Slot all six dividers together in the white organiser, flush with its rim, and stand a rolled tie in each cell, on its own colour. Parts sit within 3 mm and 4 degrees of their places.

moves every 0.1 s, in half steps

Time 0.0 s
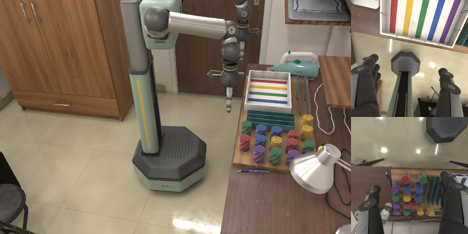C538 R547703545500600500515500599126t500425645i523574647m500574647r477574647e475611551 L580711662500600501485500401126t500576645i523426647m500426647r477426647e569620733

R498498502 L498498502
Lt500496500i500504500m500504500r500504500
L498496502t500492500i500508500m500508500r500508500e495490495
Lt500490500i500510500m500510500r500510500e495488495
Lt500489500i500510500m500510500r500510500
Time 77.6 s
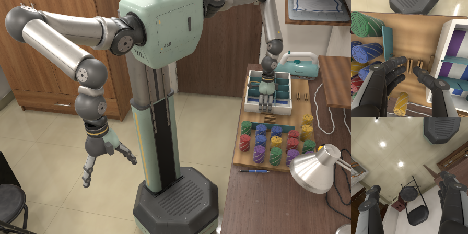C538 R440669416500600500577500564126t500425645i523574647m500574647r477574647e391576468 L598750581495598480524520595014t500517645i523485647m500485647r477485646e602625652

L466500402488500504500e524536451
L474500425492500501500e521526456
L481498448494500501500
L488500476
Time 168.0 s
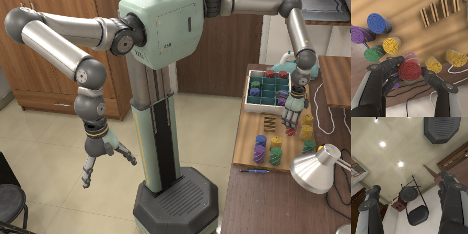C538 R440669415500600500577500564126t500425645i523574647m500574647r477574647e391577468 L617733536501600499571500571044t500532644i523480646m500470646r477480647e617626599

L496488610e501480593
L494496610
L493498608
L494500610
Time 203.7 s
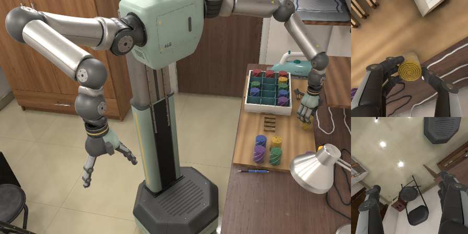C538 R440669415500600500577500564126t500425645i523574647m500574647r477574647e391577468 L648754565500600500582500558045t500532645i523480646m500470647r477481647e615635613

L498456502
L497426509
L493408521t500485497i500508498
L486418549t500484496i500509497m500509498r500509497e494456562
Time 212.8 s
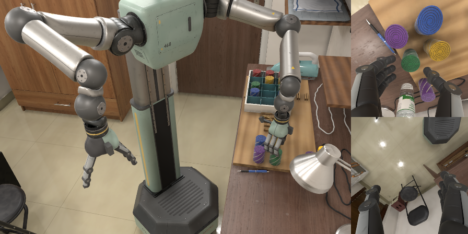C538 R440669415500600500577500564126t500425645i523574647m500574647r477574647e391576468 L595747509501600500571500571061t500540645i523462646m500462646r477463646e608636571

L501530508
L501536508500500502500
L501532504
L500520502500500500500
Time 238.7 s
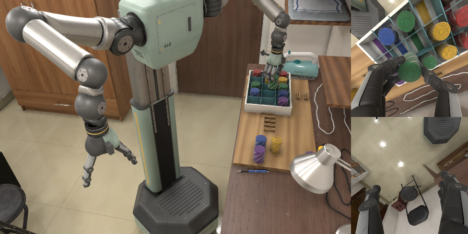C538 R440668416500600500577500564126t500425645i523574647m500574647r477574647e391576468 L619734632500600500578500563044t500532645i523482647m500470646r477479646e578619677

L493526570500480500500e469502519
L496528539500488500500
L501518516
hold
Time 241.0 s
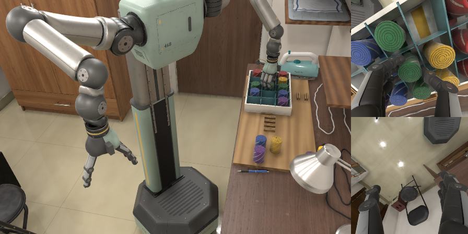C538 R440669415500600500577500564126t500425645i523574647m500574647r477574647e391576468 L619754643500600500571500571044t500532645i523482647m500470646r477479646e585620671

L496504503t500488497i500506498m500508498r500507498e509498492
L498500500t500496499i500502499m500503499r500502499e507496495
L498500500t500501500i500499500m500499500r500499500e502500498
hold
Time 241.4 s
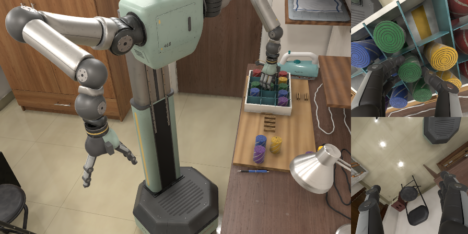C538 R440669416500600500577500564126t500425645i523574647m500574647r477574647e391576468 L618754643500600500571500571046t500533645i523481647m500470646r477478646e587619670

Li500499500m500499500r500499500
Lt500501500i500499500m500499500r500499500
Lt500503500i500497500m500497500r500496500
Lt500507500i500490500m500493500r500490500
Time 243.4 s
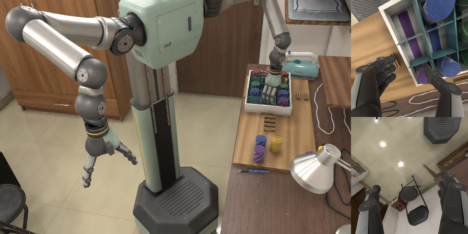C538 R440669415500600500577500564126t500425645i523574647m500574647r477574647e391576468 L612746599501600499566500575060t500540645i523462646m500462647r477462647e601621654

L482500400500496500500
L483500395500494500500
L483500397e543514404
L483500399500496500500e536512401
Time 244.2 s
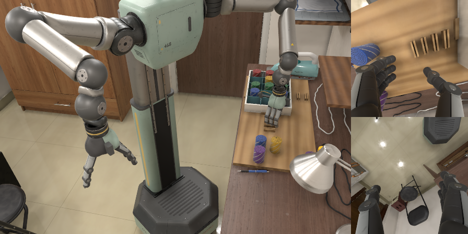C538 R440669415500600500577500564126t500425645i523574647m500574647r477574647e391576468 L604747553500600499560500580060t500540645i523462646m500462647r477462647e616628614

L483500399500494500500
L483500399
L484500405500496500500
L488498427e490506425
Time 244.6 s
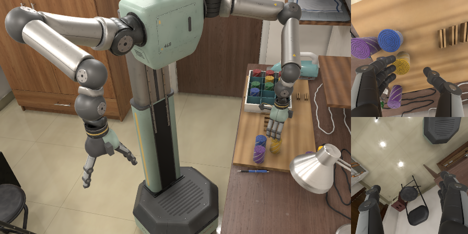C538 R440669415500600500577500564126t500425645i523574647m500574647r477574647e391576468 L601747532500600500558500582060t500540645i523462646m500462647r477462647e615632593

L490498453498498500500e492502449
L496498478
hold
hold
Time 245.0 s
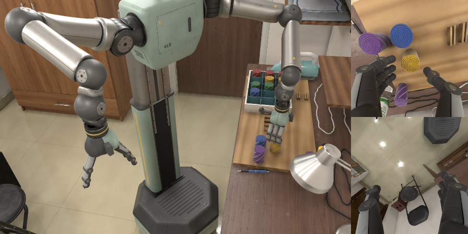C538 R440669415500600500577500564126t500425645i523574647m500574647r477574647e391577468 L600747527500600499557500582060t500540645i523462646m500462647r477462647e614632586

hold
L500500502
hold
hold
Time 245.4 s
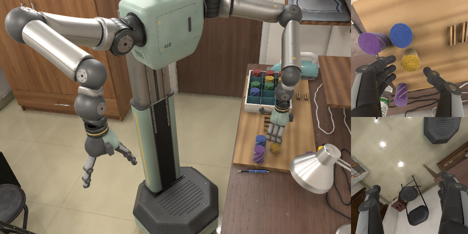C538 R440669415500600500577500564126t500425645i523574647m500574647r477574647e391577468 L600747527500600499557500582060t500540645i523462646m500462647r477462647e614632587

hold
hold
L501498506
hold
hold
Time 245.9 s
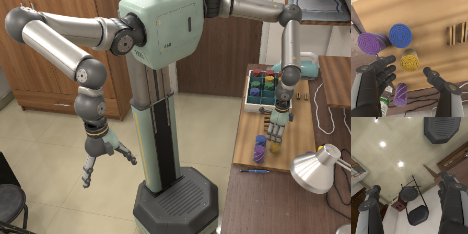C538 R440669415500600500577500564126t500425645i523574647m500574647r477574647e391577468 L600747528500600499557500582060t500540645i523462646m500462647r477462647e614632587

hold
L498514502
L499530504
L499536504
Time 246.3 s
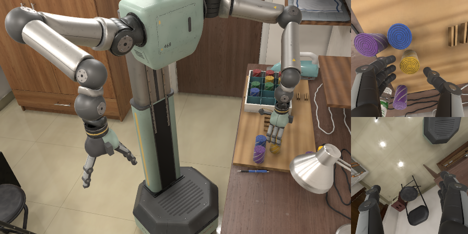C538 R440669415500600500577500564126t500425645i523574647m500574647r477574647e391577468 L600751528500600500557500582060t500540645i523462646m500462647r477462647e614634586

L500530502500500500500
L499520504
L498508502
hold
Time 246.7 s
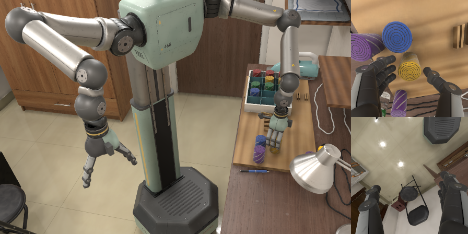C538 R440669415500600500577500564126t500425645i523574647m500574647r477574647e391577468 L600755528500600500557500582060t500540645i523462646m500462647r477462647e613636585

hold
Lt500498500i500502500m500502499r500502500
Lt500495500i500505500m500505499r500505500
hold
Lt500495500i500505500m500505500r500505500
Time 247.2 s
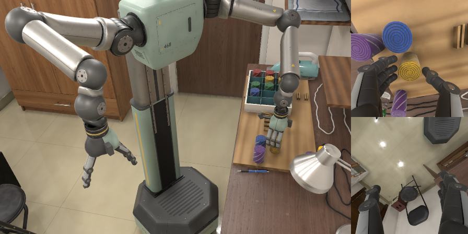C538 R440669415500600500577500564126t500425645i523574647m500574647r477574647e391577468 L600755528500600500557500582053t500536645i523466647m500466646r477466647e613636585

Lt500495500i500505500m500505500r500505500
Lt500495500i500505500m500505500r500505500
Lt500495500i500505500m500505500r500505500
Lt500501500i500505500m500499500r500505500
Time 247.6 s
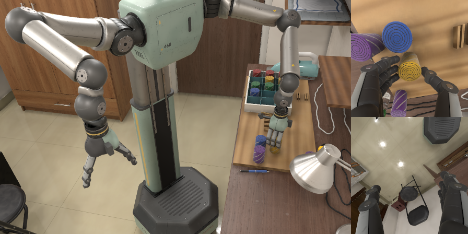C538 R440669415500600500577500564126t500425645i523574647m500574647r477574647e391577468 L600755528500600500557500582047t500533645i523471647m500469647r477471647e613636585

Lt500501500i500505500r500505500
Li500505500r500505500
Li500505500r500505500
Li500505500r500505500
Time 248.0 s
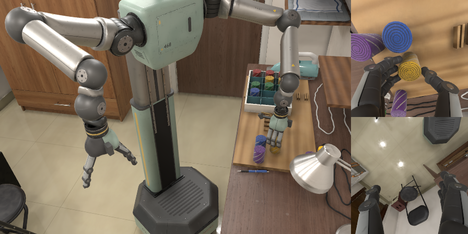C538 R440669415500600500577500564126t500425645i523574647m500574647r477574647e391577468 L600755528500600500557500582049t500534645i523477647m500467646r477477647e613636585

Li500505500r500505500
Li500505500r500505500
Li500501500r500502500
Lt500493499i500502499m500503500r500502499
Lt500486497i500504498m500506499r500504498
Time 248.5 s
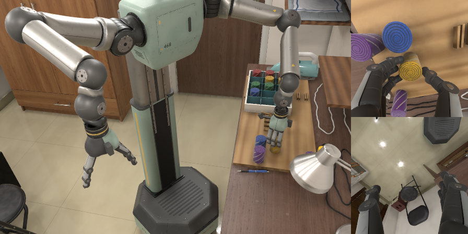C538 R440669415500600500577500564126t500425645i523574647m500574647r477574647e391577468 L600755528500600500557500582048t500534645i523480647m500469646r477480647e613636585

Lt500481495i500507497m500509498r500507497
L500496502t500484496i500508498
L500478502t500484496i500510497m500508498r500509497
L500456502
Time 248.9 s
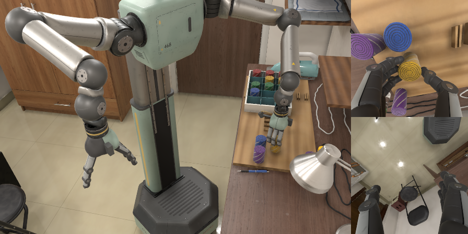C538 R440669415500600500577500564126t500425645i523574647m500574647r477574647e391577468 L600752528500600500557500582045t500532644i523480646m500470646r477480646e613636586

L500426502m500508499
L499404506r500509498e513444518
L501406528500504500500
L501424557502510500500
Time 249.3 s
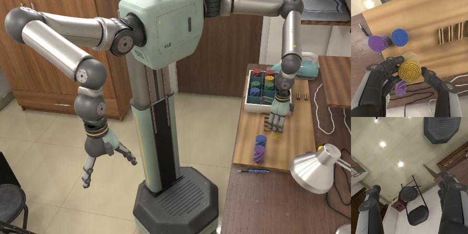C538 R440669415500600500577500564126t500425645i523574647m500574647r477574647e391577468 L600734532501600499559500581045t500532644i523480646m500470646r477480647e616625592

L503458583500514500500
L505482603500518500500
L504498613500520502500
L504500611500520500500
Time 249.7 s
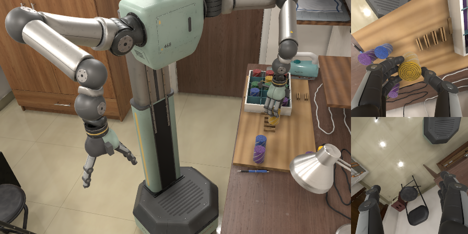C538 R440669415500600500577500564126t500425645i523574647m500574647r477574647e391577468 L601730554500600499570501572045t500532644i523480646m500470646r477480647e617622614

L502500609502520500500
L503498607502520500500
L504500609500520500500
L502500611500520500500
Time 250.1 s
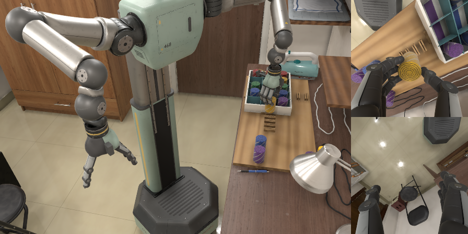C538 R440669415500600500577500564126t500425645i523574647m500574647r477574647e391577468 L602730577500600499580500560045t500532644i523480646m500470646r477480647e610621638

L502500611502520500500
L502500611502520500500
L502500611500520500500
L504498609500520500500e418494591
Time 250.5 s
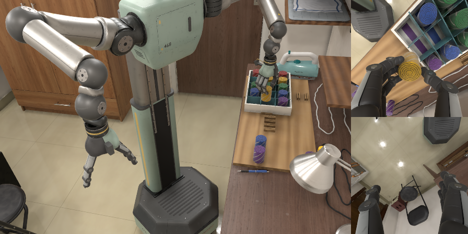C538 R440669416500600500577500564126t500425645i523574647m500574647r477574647e391577468 L603730601500600499588500548045t500532644i523480646m500470646r477480647e596620661

L501498607502520500500e416498581
L501500607502520500500
L502500611502520500500
L502498611500520500500
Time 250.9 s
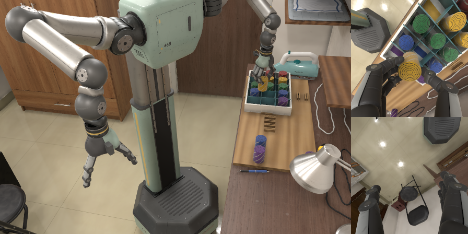C538 R440669416500600500577500564126t500425645i523574647m500574647r477574647e391576468 L603730624500600500594500534045t500532644i523480646m500470646r477480647e577618678

L502498611500520500500e418484546
L502498609500520500500e427482534
L503498607500520498500e439480524
L503502607502520498500e446482519
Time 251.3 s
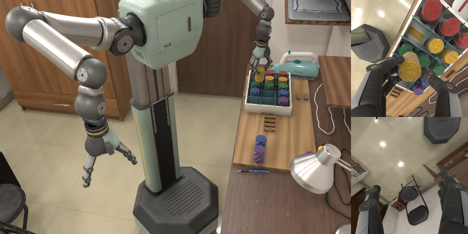C538 R440669416500600500577500564126t500425645i523574647m500574647r477574647e391577468 L604730648500600500598500520045t500532644i523480646m500470646r477480647e560614686

L503516603502518500500e463490512
L501530595500516500500
L500538563500512500500
L499538531
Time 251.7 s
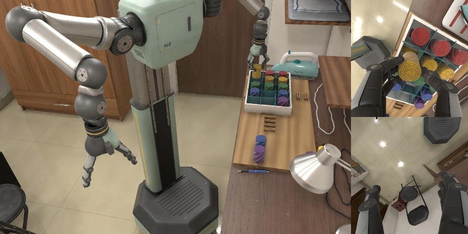C538 R440669416500600500577500564126t500425645i523574647m500574647r477574647e391576468 L605737664500600500600500510045t500532644i523480646m500470646r477480647e556613687

L501524508
hold
hold
hold
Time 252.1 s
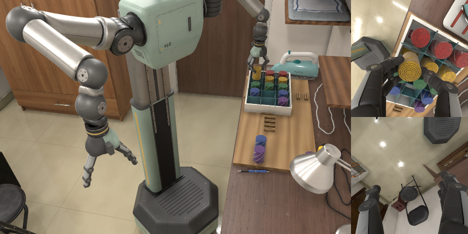C538 R440669415500600500577500564126t500425645i523574647m500574647r477574647e391576468 L605739665500600500600500510045t500532644i523480646m500470646r477480647e557614687

hold
L498498500500502500500
hold
hold
hold
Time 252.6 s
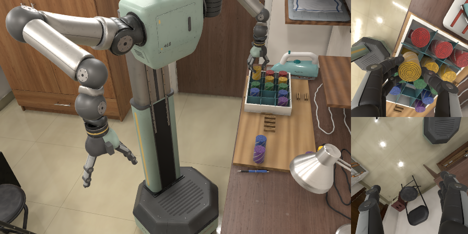C538 R440669416500600500577500564126t500425645i523574647m500574647r477574647e391576468 L605739665500600500600500509045t500532644i523480646m500470646r477480647e557614687

hold
L498500500
L498500498
hold
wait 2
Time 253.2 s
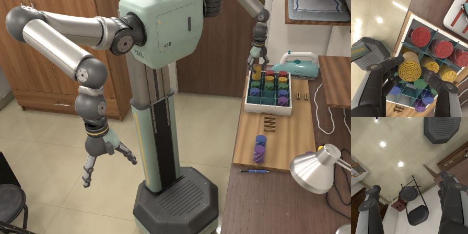C538 R440669416500600500577500564126t500425645i523574647m500574647r477574647e391576468 L605739664500600500600500509045t500532644i523480646m500470646r477480647e557614687

L498516502
Re500500500 L498534502e510522496
L498552500e515534493
L498562500
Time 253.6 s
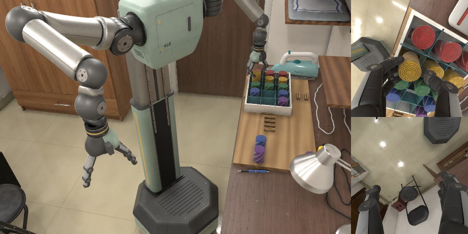C538 R440669416500600500577500564126t500425645i523574647m500574647r477574647e391576468 L605748664500600500600500509045t500532644i523480646m500470646r477480647e560618686

L498550502
L500530502
L498514500
L496506501t500488498i500507499m500507499r500507498
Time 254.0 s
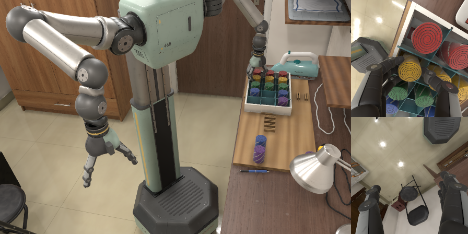C538 R440669416500600500577500564126t500425645i523574647m500574647r477574647e391576468 L605754664500600500600500509045t500532644i523480646m500470646r477481647e564622684

Lt500496499i500502499m500502499r500502499
Lt500501500i500499500m500499500r500499500
hold
Li500499500m500499500r500499500
Lt500500499i500498500m500498500r500498500
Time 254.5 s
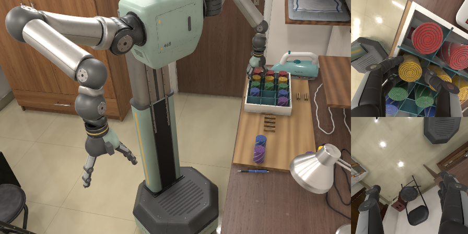C538 R440669416500600500577500564126t500425645i523574647m500574647r477574647e391576468 L605754664500600500600500509048t500534645i523479646m500469646r477480647e564622684

Lt500502500i500496500m500496500r500496500
Lt500507500i500490500m500493500r500490500
Lt500509500i500487500r500487500
Lt500506500i500488500m500497500r500486500
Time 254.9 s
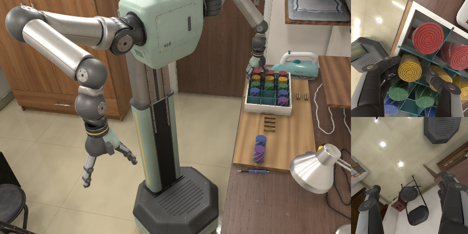C538 R440669416500600500577500564126t500425645i523574647m500574647r477574647e391576468 L605754664500600500600500509058t500539644i523471647m500463646r477472647e564622684

Lt500502500i500493500r500488500
Lt500498500m500501500r500494500
L500496500t500499500i500497500m500499500
L500478500
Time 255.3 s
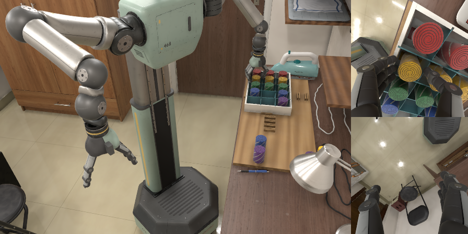C538 R440669416500600500577500564126t500425645i523574647m500574647r477574647e391576468 L605754664500600500600500509060t500540644i523464646m500463646r477462647e564622684

L497462494
L491460459500498500500e487488506
L485468421500496500500
L484480401500496500500
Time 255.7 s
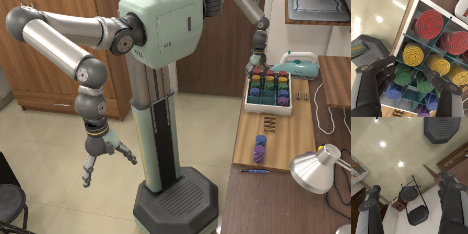C538 R440669416500600500577500564126t500425645i523574647m500574647r477574647e391577468 L603747656500600500599500510061t500540644i523462646m500462646r477462647e562619685

L482492391500496500500e534514486
L483500393498496500500e547516478
L483500393498496500500e577496461
L483500395500496500500e600486441
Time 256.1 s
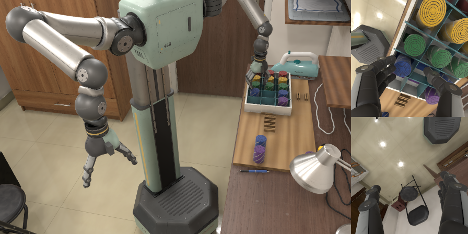C538 R440669416500600500577500564126t500425645i523574647m500574647r477574647e391576468 L600746632500600500599500513061t500540644i523462646m500462646r477462647e574621679

L483500393500496500500e607486426
L482502391500496500500e604496416
L481502394498496500500e589508414
L478500392498496500500
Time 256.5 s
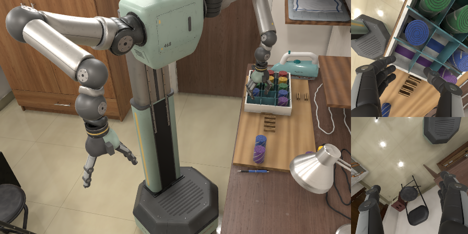C538 R440669415500600500577500564126t500425645i523574647m500574647r477574647e391576468 L596746609500600500599500516061t500540644i523462646m500462646r477462647e595620662

L479500394500496500500
L483500393500496500500
L483500395498496500500
L483500395500496500500
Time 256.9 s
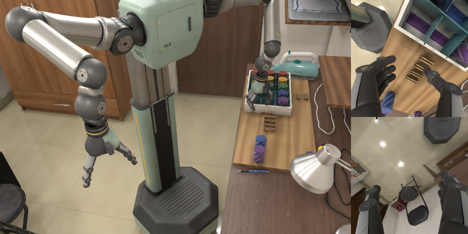C538 R440669415500600500577500564126t500425645i523574647m500574647r477574647e391576468 L592747585500600500598500519061t500540644i523462646m500462646r477462647e609626641

L481500394500496500500e539524382
L481500394500496500500e531520381
L483500395500496500500e522516385
L483500395498496500500e512514389
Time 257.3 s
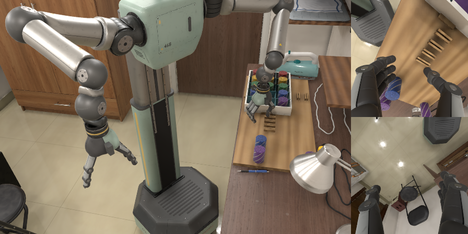C538 R440669415500600500577500564126t500425645i523574647m500574647r477574647e391576468 L588747562500600500598500522061t500540644i523462646m500462646r477462647e615631615

L481500396498496500500
L481500394500496500500
L484500401500496500500
L487498421500496500500
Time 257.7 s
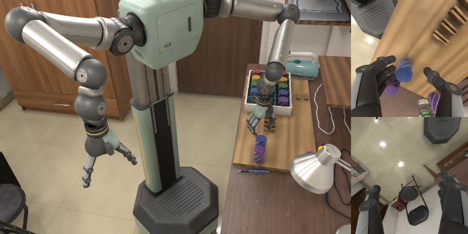C538 R440669415500600500577500564126t500425645i523574647m500574647r477574647e391576468 L584747538500600500597500525061t500540644i523462646m500462646r477462647e615634592

L490498449
L496500476
L499500496
hold
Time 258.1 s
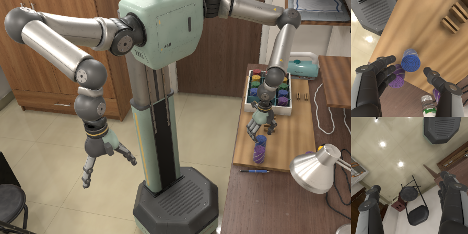C538 R440669415500600500577500564126t500425645i523574647m500574647r477574647e391577468 L583747531500600500597500526061t500540644i523462646m500462646r477462647e613635585

hold
hold
hold
hold
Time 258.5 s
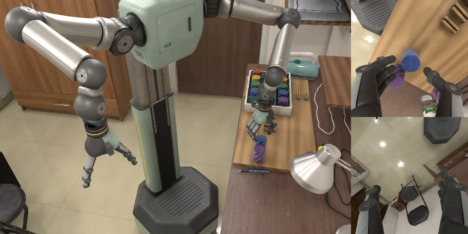C538 R440669415500600500577500564126t500425645i523574647m500574647r477574647e391576468 L583747531500600500597500526061t500540644i523462646m500462646r477462647e613635586

hold
L501498506
hold
hold
